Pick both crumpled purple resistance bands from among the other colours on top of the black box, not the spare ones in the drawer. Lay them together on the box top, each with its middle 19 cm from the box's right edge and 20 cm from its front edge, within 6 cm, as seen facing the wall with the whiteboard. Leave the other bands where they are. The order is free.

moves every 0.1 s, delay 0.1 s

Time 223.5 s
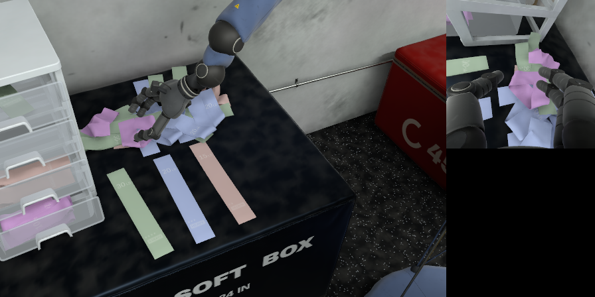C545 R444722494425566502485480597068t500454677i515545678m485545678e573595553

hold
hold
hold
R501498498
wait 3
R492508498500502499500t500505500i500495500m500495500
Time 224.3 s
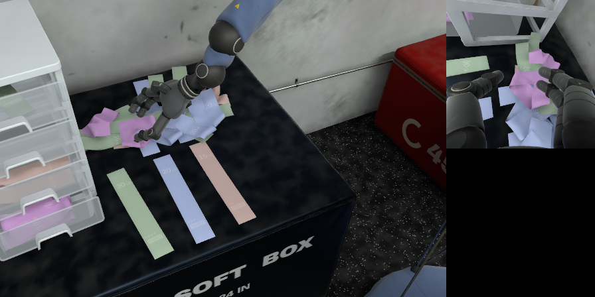C545 R444722494425566502485480597068t500454677i515545678m485545678e573595553

R484518498500504498500
R485523497500504498500t500505500
R489521498500503498500t500505500i500495500m500495500
R495519498t500505500i500495500m500495500
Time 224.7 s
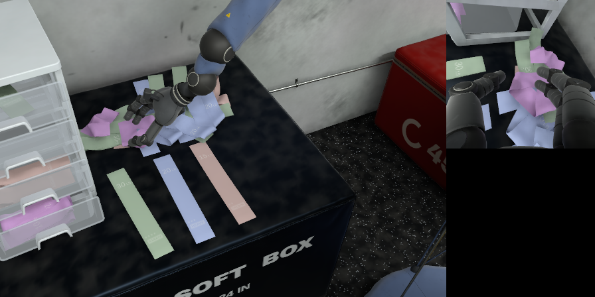C545 R439729493426567505489481598059t500458677i515540678m485540678e568600548

R498515498t500505500i500495500m500495500
R500513499t500505500i500495500m500495500
R500509499t500505500i500495500m500495500
R500504500501500500500t500505500i500495500m500495500
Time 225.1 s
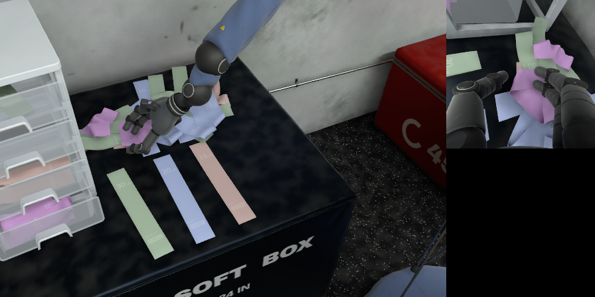C545 R438737493427568505490481598049t500464677i515535678m485535678e566606545

R501501501502499500500t500505500i500495500
R501501502502498500500t500505500i500495500m500495500
R500501502502498500500t500505500i500495500m500495500
R500500502502498500500t500505500i500495500m500495500
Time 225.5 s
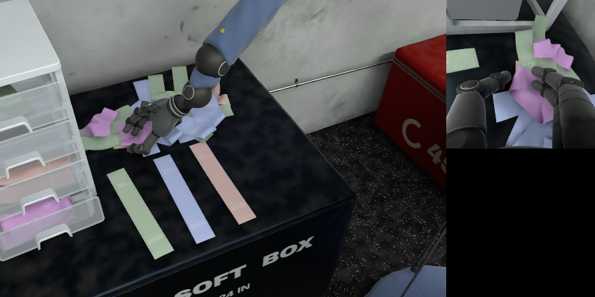C545 R438738494427568506489479597038t500470677i515529678m485532678e565606545

R501500502502498500500t500505500i500495500m500496500
R501500502502497500500t500505500i500495500m500496500
R501500502502497499500t500505500i500495500m500496501
R501500502503497499500t500505500i500495500m500496501
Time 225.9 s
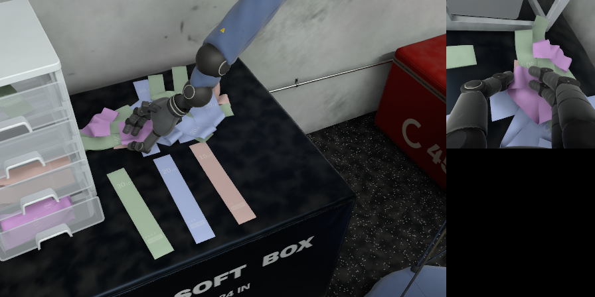C545 R438738495427568506486475596026t500476677i515523678m485527677e565605545

R501500502504496500500t500505500i500495500m500496501
R501500502504496500500t500505500i500495500m500496500
R500500503504496499500t500505500i500495500m500495500
R500500503505495499500t500505500i500495500m500496500
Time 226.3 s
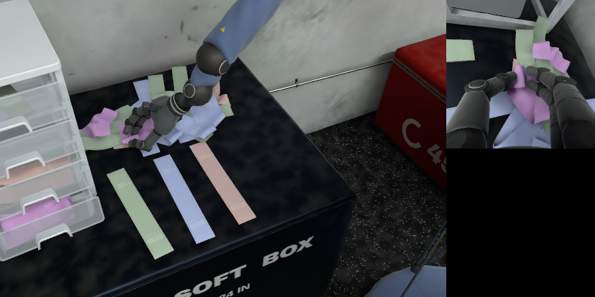C545 R438738496427568506481470593015t500482677i515518678m485522678e565603544

R501500502506494500500t500505500i500495500m500496500
R501500502506494500500t500505500i500495500m500497501
R501499502506494499500t500505500i500495500m500497501
R501500502504496499500t500506500i500495500m500497501
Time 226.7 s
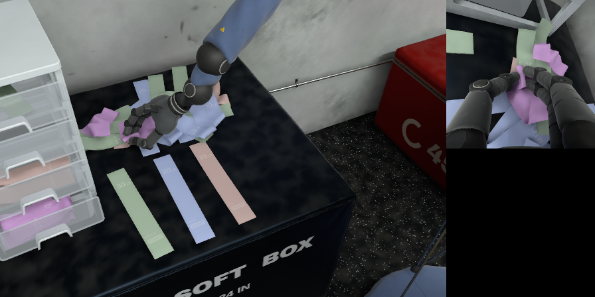C545 R438738497427568506473463589004t500488677i515512678m485517677e564601543

R501500501t500506500i500495500m500496501
Rt500505500i500495500m500496501
Ri500494500m500495500
Rt500503499m500493499
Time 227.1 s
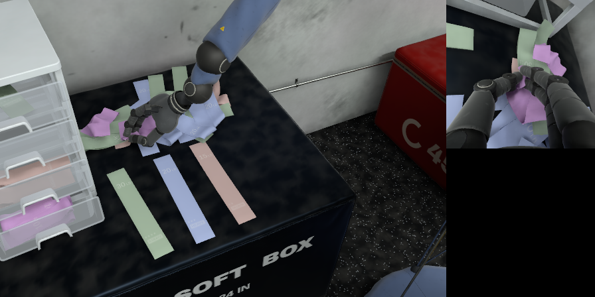C545 R438738498427568506470460587000t500493678i515507679m485513679e563600542

Rt500509496i500495497m500494497
R500499500t500519490i500487493m500485494
R502492499499501501500t500528484i500480489m500478490
R504483498497503502500t500529482i500480489m500476489
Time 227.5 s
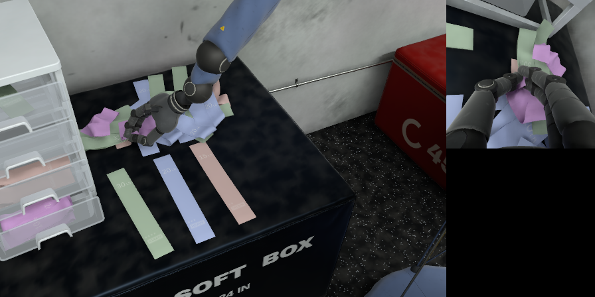C545 R438738498427568506470460587000t500494677i515503677m485512678e563599542

R505472498496505502500
R506465498495505503500
R506465497496505503500
R505469497496505503500
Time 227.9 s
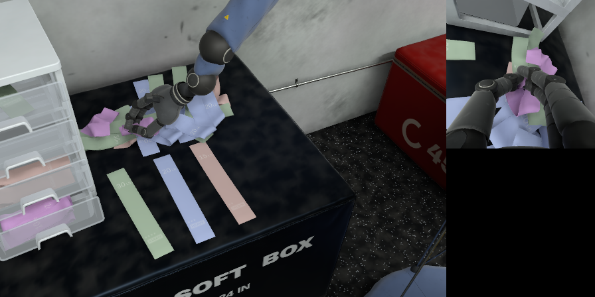C545 R440727498425566507477464590000t500495677i515502677m485512678e567594547

R503481498
hold
R500498499
R500498499
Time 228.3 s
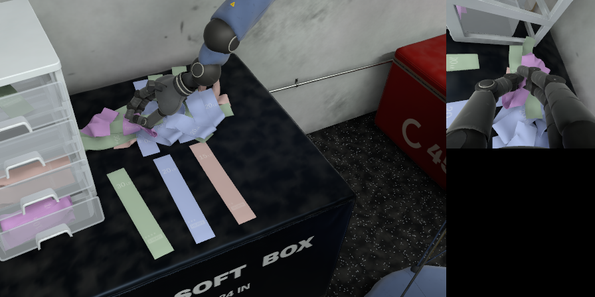C545 R441720497424564508482467593000t500495677i515502677m485512678e570591549

hold
hold
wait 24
R508483499498502501500
R515466498497503503500e513482512
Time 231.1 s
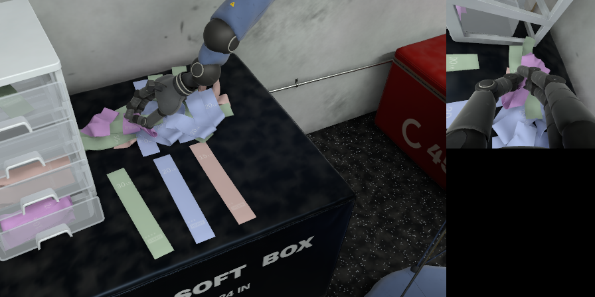C545 R441719497424564508482467593000t500496677i515502677m485512678e570591549

R521456498496504504500
R525457497496504503500
R530460497496504502500
R536464496496504502500
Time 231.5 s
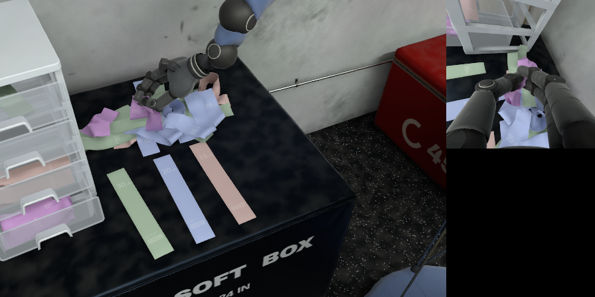C545 R451701497421561509489472595000t500496677i515502677m485512678e578581556

R543474496496503502500
R548484496497503501500
R550495496498502500500e522497517
R550503495499502499500e520503516
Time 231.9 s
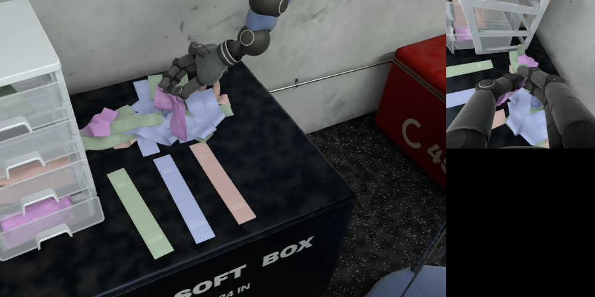C545 R470692495420559509494477597000t500496677i515502677m485512678e589575566

R550511493499502499500e523524522
R549517491499501498500e521530521
R547521489499501497500
R544523485499500497500
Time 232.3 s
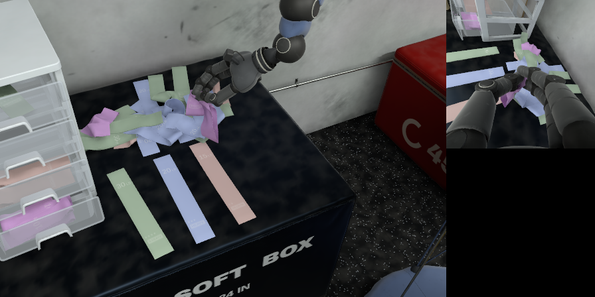C545 R491697493421561509495479598000t500496677i515502677m485512678e598581574

R540528482499500497500
R537531482499500496500e495519499
R535533481500500496500
R532533479500499496500
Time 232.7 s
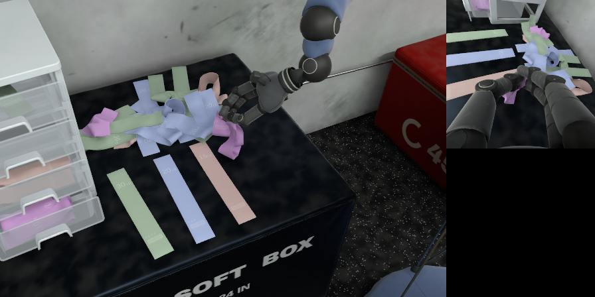C545 R508710486424565509494481598000t500496677i515502677m485512678e598589575

R532535478499499495500
R531534479499499495500
R529531480499499496500e502538501
R526527482500499497500e506540502
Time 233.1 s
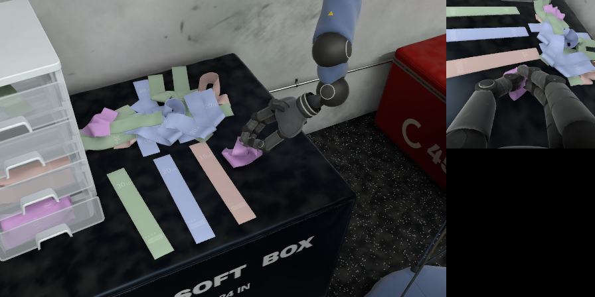C545 R522725477429570507492482598000t500496677i515502677m485512678e593600572

R522523486500500497500e502531500
R517517487499500498500e499518497
R510510492
hold
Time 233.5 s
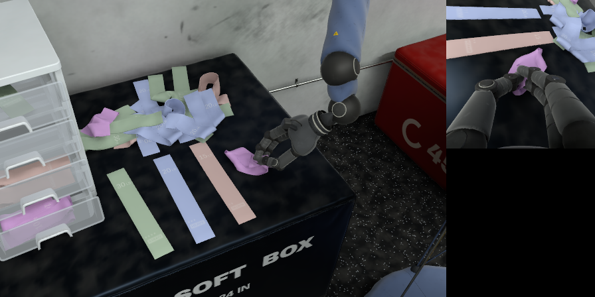C545 R531735472431572506491483598000t500496677i515502677m485512678e593613571

hold
hold
hold
hold
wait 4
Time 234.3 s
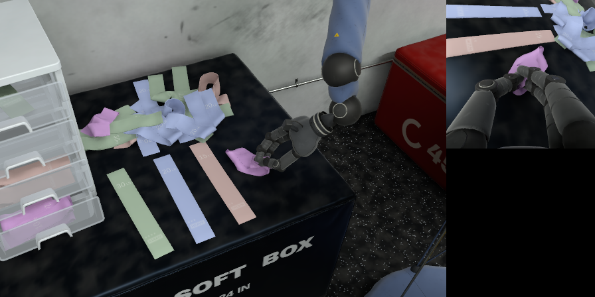C545 R531735472431572506491483598000t500496677i515502677m485512678e593614571

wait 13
R500494499t500526483i500482490m500477489
R498489499501499501500t500509492i500498496m500492495
R495481500501499502500t500480500i500520501m500517500
R492473502500500503500t500464501i500536502m500530501
R483465506500500504500t500463502m500535501
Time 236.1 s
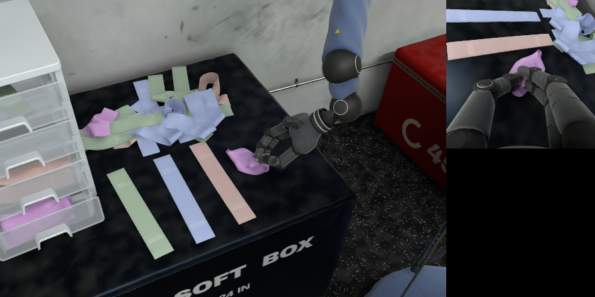C545 R530731472430571506490482598000t500494674i515504675m485513677e594612572

R473462511500501505500t500473500i500528501m500522500
R463471517500502504500e508478505
R455482521500502503500t500495500m500502500e504482504
R452491523501503502500
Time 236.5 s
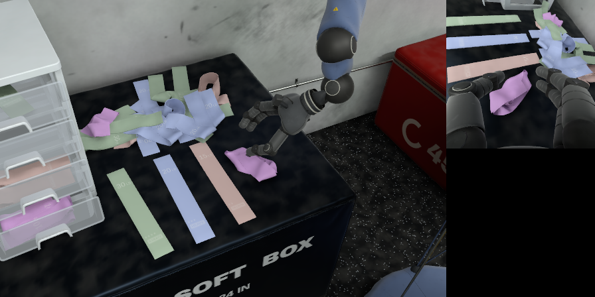C545 R518717477426567507493482598066t500455676i515542679m485545678e597602575

R452495524500504501500
R452497524500504501500
R452496525500503501500
R453497525500503501500e493497496
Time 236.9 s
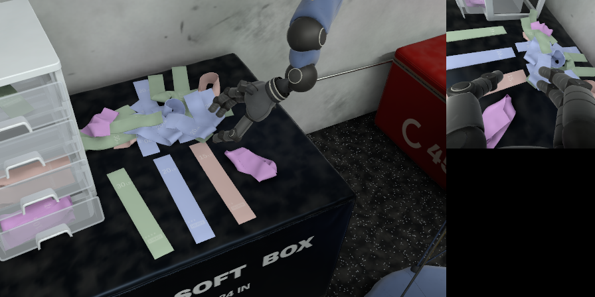C545 R497715488425566510498482598069t500454677i515545678m485545678e596599573

R452497525500503501500
R452498524500504501500
R452499524500504501500
R452501524500504501500
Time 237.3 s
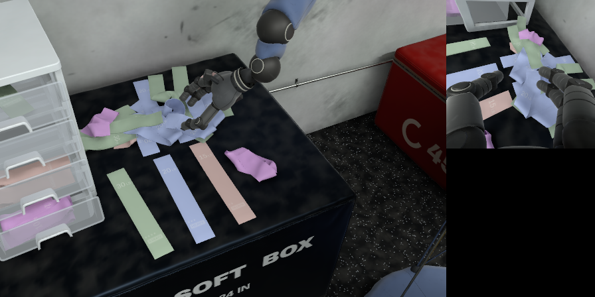C545 R476715499425565514503483598069t500454677i515545678m485545678e592598571

R452503524500504501500
R452504524499504501500e482509487
R452505524498504502500e482510486
R452505524498504502500
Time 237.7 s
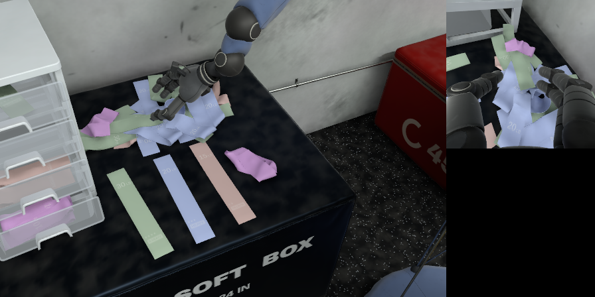C545 R454717510426565517509484598069t500454677i515545678m485545678e585601565

R454505524499504501500
R453504524499504501500
R455505522498504501500
R461504519498503501500
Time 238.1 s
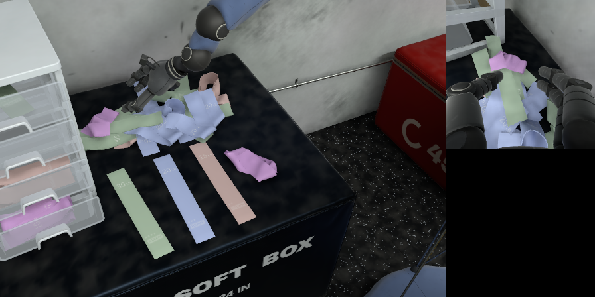C545 R433719521426564520515487598069t500454677i515545678m485545678e577605558

R470503514499503501500
R484501508
R496499502
hold
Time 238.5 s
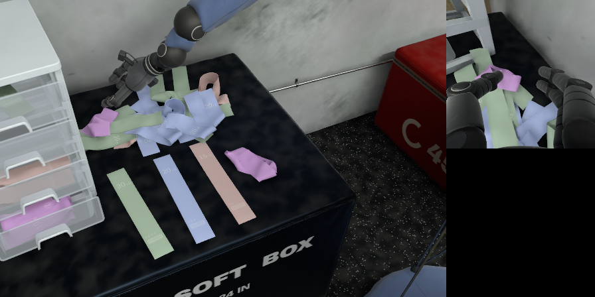C545 R420721527427565521519489598069t500454677i515545678m485545678e571609551

hold
R493510501500497499500t500504500i500496500m500496500
R486521502500495498500t500505500i500495500m500495500
R487526501500495498500t500505500i500495500m500495500
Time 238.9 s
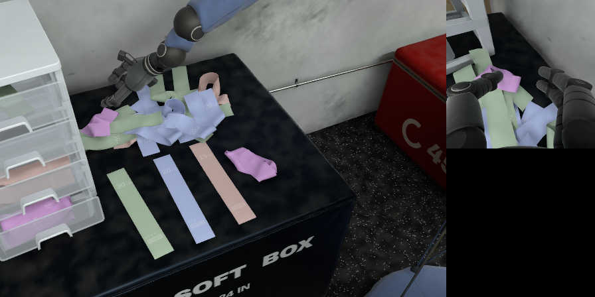C545 R419723528426565520517489598068t500454677i515544678m485545678e570611551

R491524501500496499500t500505500i500495500m500495500
R495520500t500505500i500494500m500495500
R499518499t500505500i500494500m500495500
R500513500t500505500i500494500m500495500
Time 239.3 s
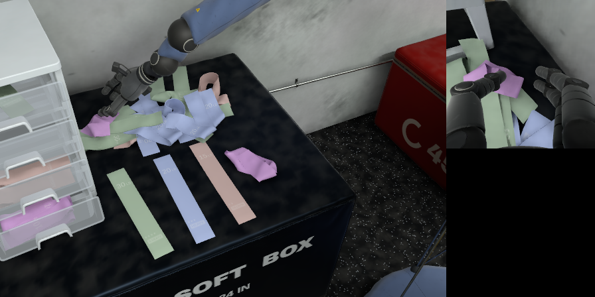C545 R414734529427566516512489599055t500461677i515538679m485539678e567618546

R500509500500500500500t500505500i500494500m500495500
R501504497501499500500t500505500i500494500m500495500
R501502496t500506500i500494500m500495500
R500502497502498499500t500505500i500494500m500495500
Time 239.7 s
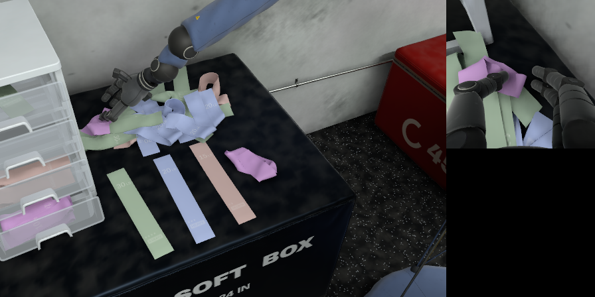C545 R414738528427566516511489599043t500466677i515531678m485533678e566621544

R500501497503498499500t500506500i500494500m500495500
R500501496503498499500t500505500i500494500m500494500
R500501496503498499500t500506500i500494500m500495500
R500502497504498499500t500506500i500494500m500495500
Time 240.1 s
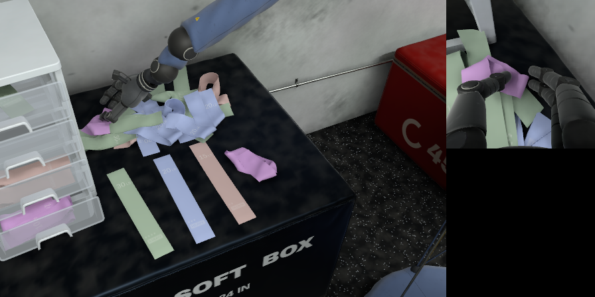C545 R413738527426566515508487599032t500471677i515524678m485527678e566620543

R500502497504497499500t500505500i500494500m500494500
R500502497504497498500t500506500i500494500m500495500
R500502497505497498500t500505500i500494500m500494500
R500502497506496499500t500505500i500494500m500494500
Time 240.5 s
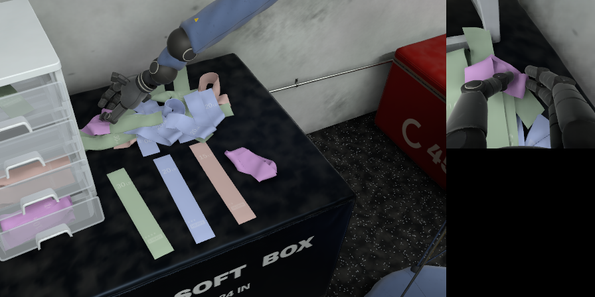C545 R413738525427566515504483598020t500476677i515517679m485521678e564619542

R500502498506496499500t500505500i500494500m500494500
R500502498506496498500t500505500i500494500m500494500
R500502498507495498500t500505500i500494500m500494500
R500502498507495498500t500499500i500494500m500494500
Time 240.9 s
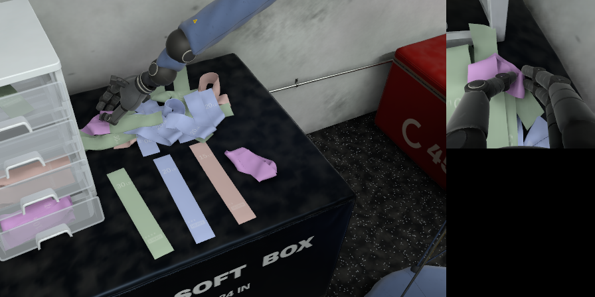C545 R413738524426566515498476597008t500481677i515510679m485515679e563617540

R501503498506496498500t500498500i500494499m500493499
R501503498504498499500m500493499
Rm500493499
Rt500499500m500498499
